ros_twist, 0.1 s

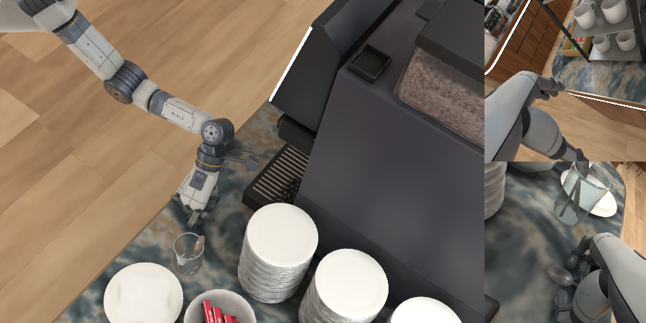R 386 -554 -2, 13 -11 -99, -66 -75 -1, 21, tips 16 22 107, 17 72 108, 7 43 74, -10 41 65, -22 39 59. L 525 -82 388, 0 0 -100, -100 0 0, 96, tips 15 12 123, 21 -106 124, 4 -106 125, -13 -107 122, -28 -104 102. Camera 240 -1257 1322, 16 53 -83, 98 -15 10

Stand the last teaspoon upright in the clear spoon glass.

right_twist: {linear: {x: 0.000, y: 0.000, z: 0.000}, angular: {x: 0.00, y: 0.00, z: 0.00}}
right_gripper: {position: 0.021}
right_thumb: {thumb_x: 0.000, thumb_y: 0.000, thumb_z: 0.000}
right_index: {index_x: -0.012, index_y: 0.001, index_z: 0.000}
right_middle: {middle_x: 0.000, middle_y: 0.000, middle_z: 0.000}
right_ring: {ring_x: 0.000, ring_y: 0.000, ring_z: 0.000}
right_little: {little_x: 0.000, little_y: 0.000, little_z: 0.000}
left_twist: {linear: {x: 0.000, y: 0.000, z: 0.000}, angular: {x: 0.00, y: 0.00, z: 0.00}}
left_gripper: {position: 0.096}
left_thumb: {thumb_x: 0.000, thumb_y: 0.000, thumb_z: 0.000}
left_index: {index_x: 0.000, index_y: 0.000, index_z: 0.000}
left_middle: {middle_x: 0.000, middle_y: 0.000, middle_z: 0.000}
left_ring: {ring_x: 0.000, ring_y: 0.000, ring_z: 0.000}
left_little: {little_x: 0.000, little_y: 0.000, little_z: 0.000}
